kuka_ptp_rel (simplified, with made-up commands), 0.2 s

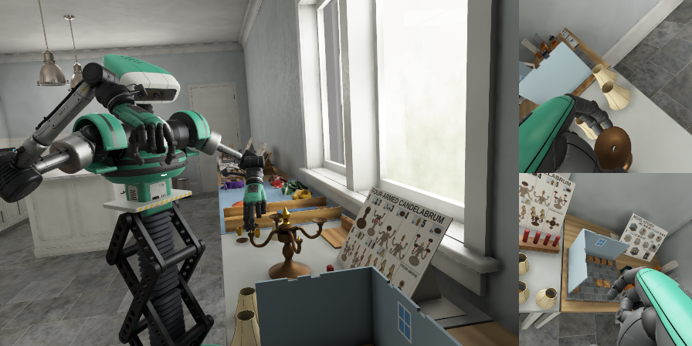R joints 47 70 -10 115 77 -95 20, 436 -335 463, -1 0 -100, 98 18 -1, 40, tips 15 9 117, 15 85 118, 6 43 74, -10 40 66, -22 39 59. L joints 45 45 -57 114 63 -61 -3, 416 45 194, -2 -3 -100, -50 87 -1, 48, tips 16 -14 124, 24 -77 125, 6 -77 125, -10 -43 55, -22 -42 50. Torso joints 361. Base. Camera 1044 -833 538, -54 83 -16, 84 54 -8

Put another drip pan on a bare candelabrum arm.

R: GRIP(40.6)
L: PTP_REL {A1 -0.25, A2 -0.03, A3 -0.14, A4 -0.24, A5 -0.19, A6 0.34, A7 -0.20}
L: GRIP(33.6)
